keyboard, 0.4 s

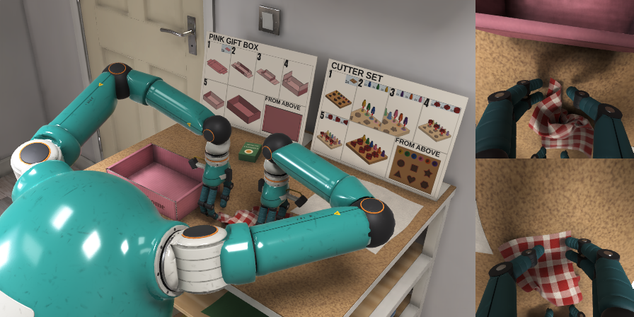R 93 865 1057, 0 100 0, -55 0 -84, 32, tips 0 -25 146, 12 24 146, -12 24 147. L -51 865 1144, -1 100 0, 54 1 84, 36, tips 0 27 146, 12 -26 146, -12 -26 146. Base. Camera 897, 0 53 85, 100 0 0

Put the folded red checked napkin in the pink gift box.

R> f3 L> f3 x1
